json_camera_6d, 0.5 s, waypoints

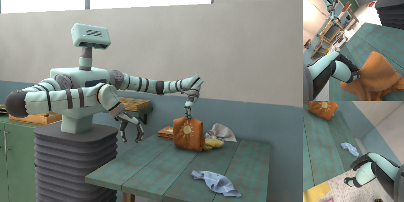R -78 148 1080, -2 99 16, 99 0 11, 31, tips 13 17 104, 18 61 105, 4 61 105. L 198 90 1521, 1 97 23, 38 -22 90, 0, tips 13 -27 104, 18 -39 105, 3 -39 106. Base. Camera 1324, 3 -99 -16
{"right": {"position": [-0.078, 0.148, 1.080], "rotation": [-0.108, -0.160, 0.981, 0.994, 0.000, 0.109], "gripper": 0.031, "thumb": [0.013, 0.017, 0.104], "index": [0.018, 0.061, 0.105], "middle": [0.004, 0.061, 0.105]}, "left": {"position": [0.198, 0.090, 1.521], "rotation": [-0.927, -0.081, 0.367, 0.375, -0.220, 0.900], "gripper": 0.000, "thumb": [0.013, -0.027, 0.104], "index": [0.018, -0.039, 0.105], "middle": [0.003, -0.039, 0.106]}, "base": [0.000, 0.000, 0.000]}

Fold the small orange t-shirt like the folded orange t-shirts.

{"right": {"position": [-0.076, 0.104, 1.074], "rotation": [-0.109, -0.162, 0.981, 0.994, 0.001, 0.110], "gripper": 0.032, "thumb": [0.013, 0.018, 0.104], "index": [0.018, 0.061, 0.105], "middle": [0.004, 0.062, 0.106]}, "left": {"position": [0.200, 0.047, 1.514], "rotation": [-0.927, -0.081, 0.366, 0.375, -0.221, 0.900], "gripper": 0.000, "thumb": [0.018, -0.066, 0.082], "index": [0.014, -0.014, 0.088], "middle": [0.005, -0.025, 0.097]}, "base": [0.000, 0.000, 0.000]}
